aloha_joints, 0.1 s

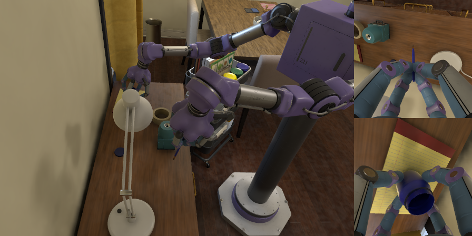R joints 20 43 74 68 -94 76, 635 -630 52, 33 -8 -94, 48 -85 23, 55, tips 0 -37 179, 37 -1 179, 0 38 179, -37 0 179. L joints 77 -17 32 64 -136 1, 755 -32 318, -4 -28 -96, -33 91 -25, 1, tips 0 11 179, 10 0 179, 0 -9 178, -11 0 179. Camera 1130 386 926, -47 -57 -68, -82 57 8
[1.349, -0.303, 0.558, 1.119, -2.379, 0.017, 0.01, 0.000, 0.011, 0.179, 0.010, 0.000, 0.179, 0.000, -0.009, 0.178, -0.011, 0.000, 0.179, 0.343, 0.758, 1.298, 1.190, -1.639, 1.330, 0.28, 0.000, -0.037, 0.179, 0.037, -0.001, 0.179, 0.000, 0.038, 0.179, -0.037, 0.000, 0.179]

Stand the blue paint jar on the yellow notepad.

[1.350, -0.303, 0.558, 1.119, -2.380, 0.017, 0.00, -0.001, -0.006, 0.168, -0.009, 0.006, 0.167, -0.003, 0.006, 0.168, 0.013, 0.003, 0.163, 0.341, 0.750, 1.290, 1.177, -1.625, 1.321, 0.21, 0.000, -0.024, 0.173, 0.014, 0.000, 0.169, 0.001, 0.016, 0.171, -0.016, 0.002, 0.170]
